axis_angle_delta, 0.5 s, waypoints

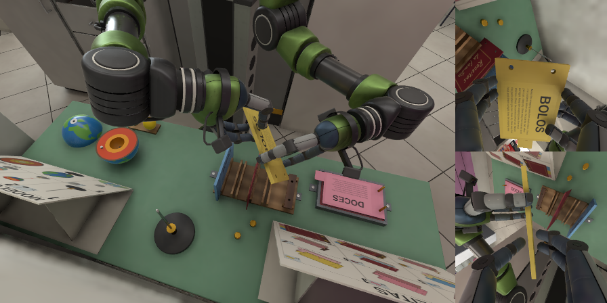R 418 332 315, -42 39 -82, 44 -70 -56, 17, tips 0 -18 145, 12 16 146, -12 17 146. L 429 390 263, 43 -70 -57, 61 -23 75, 98, tips 0 56 145, 12 -59 146, -12 -59 146. Base. Camera 684 419 653, -49 -26 -83, -45 89 -1

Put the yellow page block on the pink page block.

right position: 1.5 -0.6 1.8; gripper: 1.8; thumb: 0.0 -0.1 -0.1; index: 0.0 0.0 0.0; middle: 0.0 0.1 0.0
left position: -0.6 1.0 -0.3; rotation: 0.37 0.69 0.62 3.2; gripper: 8.3; thumb: 0.0 -2.8 -0.1; index: 0.0 2.4 0.1; middle: 0.0 2.2 0.1
base: 0.0 0.0 0.0
